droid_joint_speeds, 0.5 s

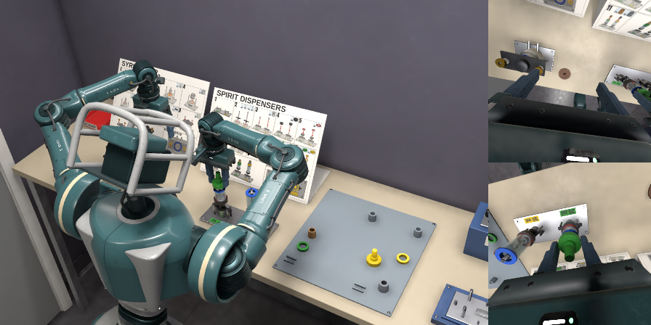R joints 104 2 -96 83 -75 87 -103, 424 71 1036, -1 0 -100, -4 100 0, 41. L joints 122 57 -108 92 -73 99 -147, 467 333 1121, 0 0 -100, 0 -100 0, 110. Torso joints 409. Base. Camera -631 -781 2175, 64 45 -62, 53 -85 -7

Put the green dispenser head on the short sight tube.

[-0.02, 0.00, -0.02, 0.01, -0.02, -0.02, 0.01, 0.68, 0.00, 0.00, 0.00, 0.00, 0.00, 0.00, 0.00, 0.00, 0.000, 0.000, 0.000, 0.000]
